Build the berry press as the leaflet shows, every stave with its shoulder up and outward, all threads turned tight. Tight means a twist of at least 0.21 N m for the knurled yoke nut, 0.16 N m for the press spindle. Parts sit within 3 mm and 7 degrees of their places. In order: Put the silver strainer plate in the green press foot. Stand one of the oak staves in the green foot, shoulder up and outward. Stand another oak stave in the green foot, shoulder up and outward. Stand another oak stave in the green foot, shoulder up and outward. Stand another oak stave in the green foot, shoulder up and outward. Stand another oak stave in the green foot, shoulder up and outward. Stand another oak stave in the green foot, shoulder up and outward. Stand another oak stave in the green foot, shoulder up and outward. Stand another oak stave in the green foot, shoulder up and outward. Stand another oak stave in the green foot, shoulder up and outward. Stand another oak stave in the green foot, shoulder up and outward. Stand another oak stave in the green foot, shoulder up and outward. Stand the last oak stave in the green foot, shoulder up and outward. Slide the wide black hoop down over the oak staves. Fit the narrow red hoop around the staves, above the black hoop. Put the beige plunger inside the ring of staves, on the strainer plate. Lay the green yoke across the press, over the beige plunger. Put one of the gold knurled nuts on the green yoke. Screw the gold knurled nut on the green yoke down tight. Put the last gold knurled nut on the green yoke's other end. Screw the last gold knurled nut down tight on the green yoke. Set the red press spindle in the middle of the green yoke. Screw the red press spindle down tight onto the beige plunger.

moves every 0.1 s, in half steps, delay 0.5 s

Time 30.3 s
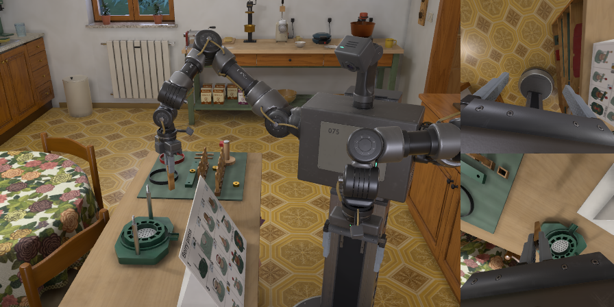C525 R443682604500600501559500419008e479579644 L571671461500600500412500547110e632594466

R467476433500538500500
R467478433500536500500
R466478431499538501500
R466478431499538501500
R467478433500538500500
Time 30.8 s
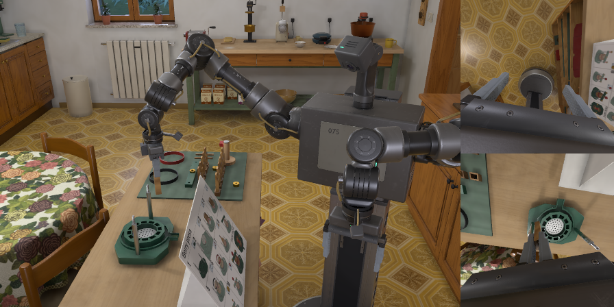C525 R433676584500600500524500403008e471579626 L571671461500600500412500547110e632594466

R470492436500536500500
R474512443499530501500
R481540461499522501500
R490570482
R496590498
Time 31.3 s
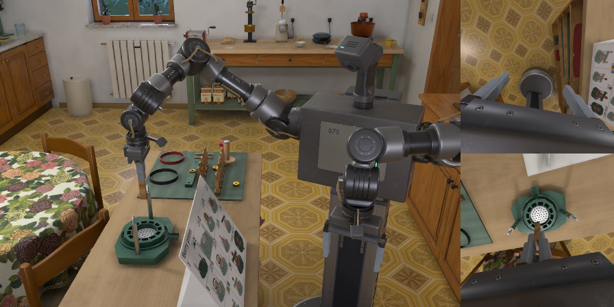C525 R424670566500600500489500401008e469580606 L571671461500600500412500547110e632594466

R500596503
R500584500
R501566499
R501548499
R501532501
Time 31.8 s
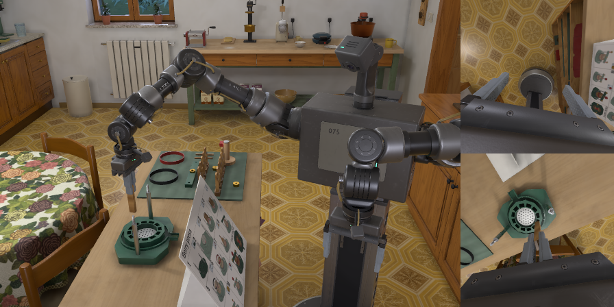C525 R419677555500600500469500405008e465587597 L571671461500600500412500547110e632594466

R501518501
R501508501
hold
hold
hold
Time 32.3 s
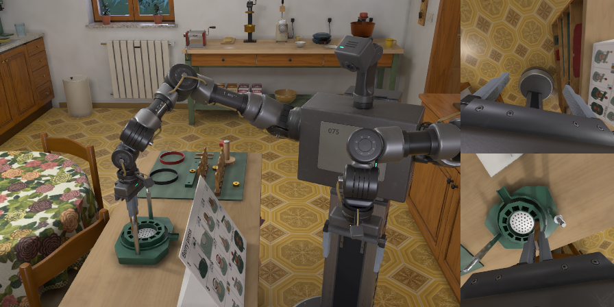C525 R419698555500600500469500405008e459598596 L571671461500600500412500547110e632594466

hold
R503502500500502500500
R503506500
R503510500
R500510500
R500508500
R500508500
